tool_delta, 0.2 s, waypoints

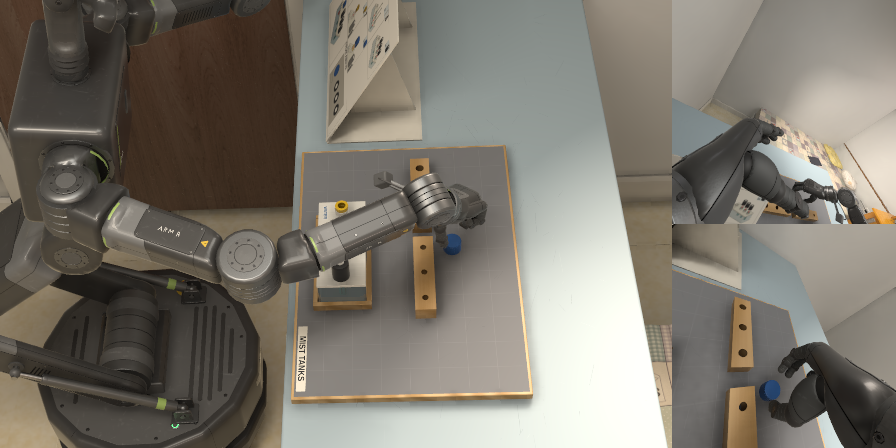R 102 1567 1248, 0 100 0, 57 0 82, 42, tips 15 18 124, 24 75 125, 7 76 125, -10 40 66, -21 39 60. L -22 1222 1636, 22 24 -94, -97 -5 -24, 96, tips 15 12 123, 21 -106 124, 4 -106 125, -13 -107 122, -28 -104 102. Base. Camera 1637, -5 77 63, 100 7 0

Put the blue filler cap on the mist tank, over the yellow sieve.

R500500513500500500499t500500500i500500500m500500500r500500499l500500500 L500500500500500500500 B500500500
